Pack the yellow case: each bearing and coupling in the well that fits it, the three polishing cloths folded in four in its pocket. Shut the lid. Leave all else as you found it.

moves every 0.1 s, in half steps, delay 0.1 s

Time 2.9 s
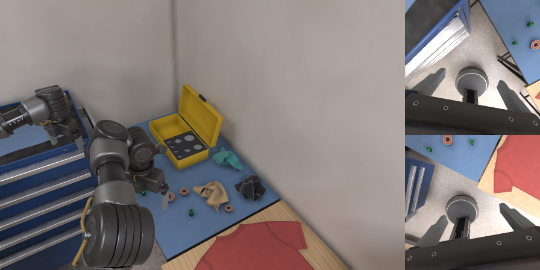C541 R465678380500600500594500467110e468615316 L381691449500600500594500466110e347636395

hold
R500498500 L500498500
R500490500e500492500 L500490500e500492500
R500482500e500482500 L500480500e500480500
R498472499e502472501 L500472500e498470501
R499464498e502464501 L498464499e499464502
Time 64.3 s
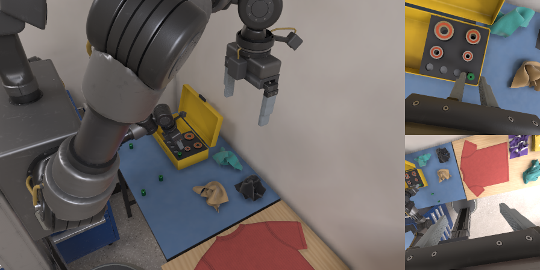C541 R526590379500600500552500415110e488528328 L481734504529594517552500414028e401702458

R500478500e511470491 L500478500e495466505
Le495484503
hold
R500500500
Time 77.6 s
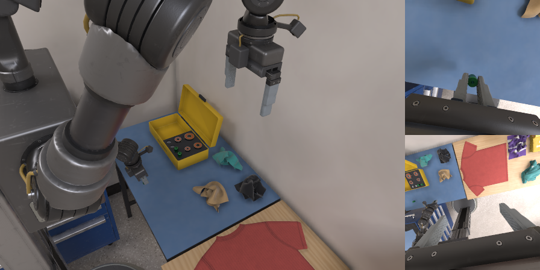C541 R526586378500600500552500415110e489524326 L446751467522597513552500414019e358700452

L524478585
L526476588
L525476584
L525474584
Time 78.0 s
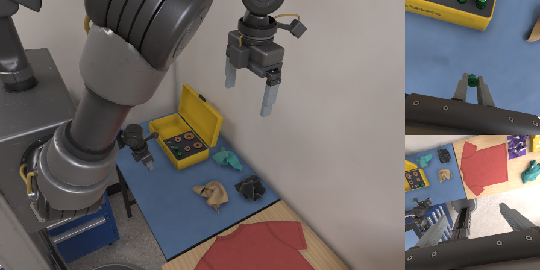C541 R527586379500600500552500415110e489524326 L450746484522597513552500414019e373702442

L527474584
L530478581
L538482581
L545488579
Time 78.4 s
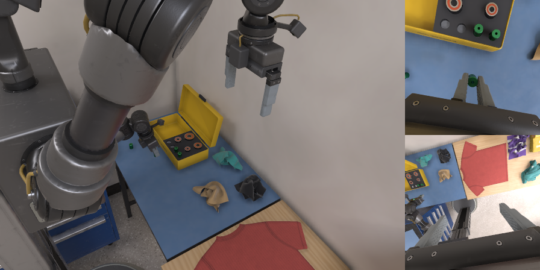C541 R527586378500600500552500415110e489524326 L456742501522597513552500414019e388701447

L550494574
L554498569
L553502562
L543514547501500498500
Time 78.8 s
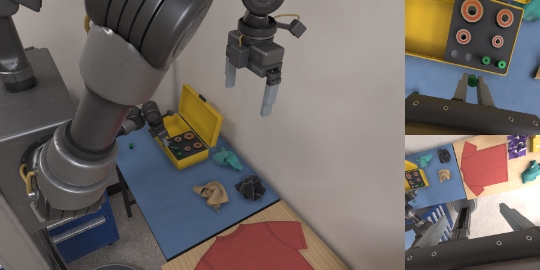C541 R527586379500600500552500415110e489524326 L466741515521597513552500414019e398698461

L527530530
L513538514
L505532504
L500520500
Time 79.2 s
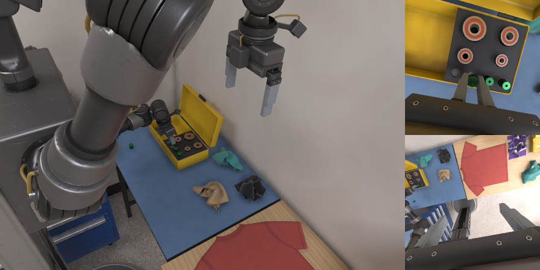C541 R527586379500600500552500415110e489524326 L471746521522597513552500414019e399696467

hold
hold
hold
hold
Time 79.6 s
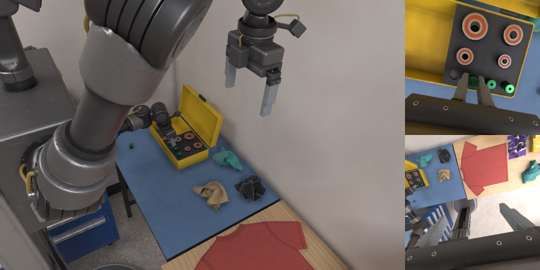C541 R527586379500600500552500415110e489524326 L471749521522597513552500414019e398696468

L499502498
L499506498
L498510499
L500510500
L500508500
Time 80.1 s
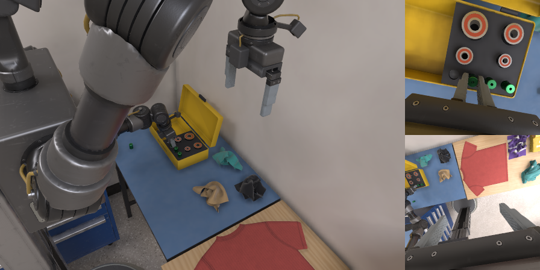C541 R526586379500600500552500415110e489524326 L471750521522597513552500414019e397696468

hold
L500502500
hold
hold
